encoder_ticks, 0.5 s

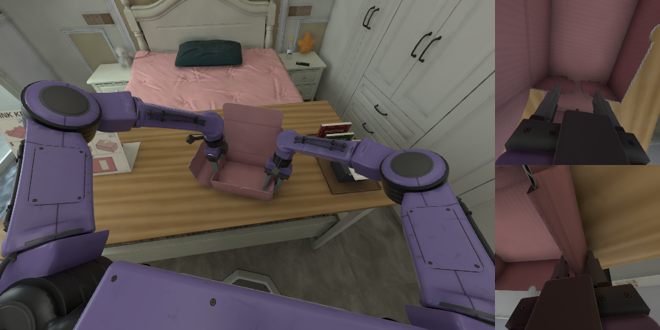R joints 94 8 55 66 -22 -80 67, 493 -14 43, -35 18 -92, -10 -98 -16, 36. L joints 116 30 37 90 -45 -63 -35, 544 214 89, 1 0 -100, -100 5 -1, 63. Torso joints 800. Base. Head 10 53. Camera 119 12 677, 59 11 -80, 18 -98 0
3119,2142,2669,2799,1792,1139,2812,36,3372,2389,2472,3076,1532,1327,1650,63,800,0,0,2048,2167,2655

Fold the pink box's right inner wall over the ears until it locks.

3104,2044,2617,2682,1846,975,2864,22,3358,2384,2472,3063,1533,1328,1644,64,799,0,0,2048,2168,2655
